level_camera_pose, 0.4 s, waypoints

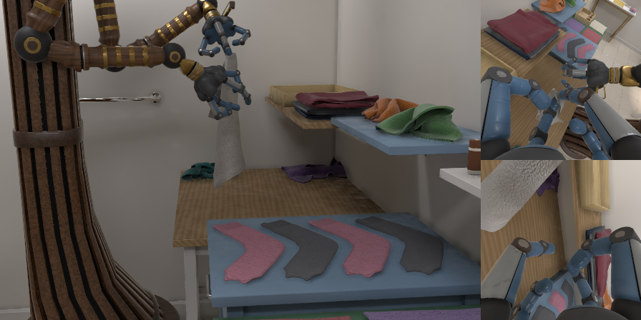R -1 185 1837, 76 58 28, 57 -38 -73, 42, tips 0 -29 177, 34 0 132, 0 32 179, -34 0 133. L -40 17 1989, 31 66 -69, -18 -67 -72, 1, tips 0 9 178, 34 0 132, -1 -12 180, -34 0 132. Camera 1282, 0 20 98, 100 1 0
R500546709576558528557462427042t500500500i500500500m500500500r500500500 L490504747531566431482433428001t500500500i500500500m500500500r500500500

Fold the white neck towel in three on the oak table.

R498547710576554536558467426042 L492504747534566433485433427000t500495497m501507496r500500501
